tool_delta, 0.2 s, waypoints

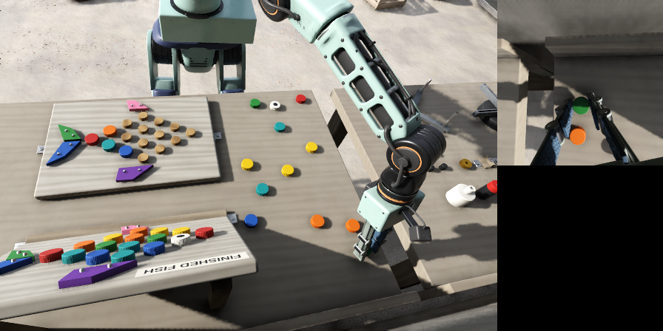R 346 595 194, 13 96 -26, -90 1 -44, 30. Base. Camera 639, 11 83 55, 99 -13 0

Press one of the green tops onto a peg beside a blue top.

R487518470501499498470 B500500500
